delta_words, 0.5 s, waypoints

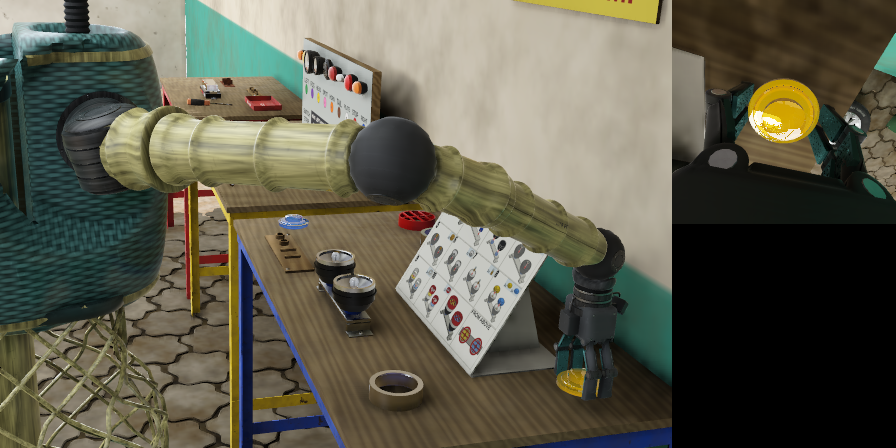R 449 715 1368, 1 100 0, 27 0 -96, 82. Base. Camera 751, 1 31 95, 100 -3 0

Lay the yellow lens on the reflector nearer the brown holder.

R left 175 up 43 near 12 tipaway 0 close 4 B500500500
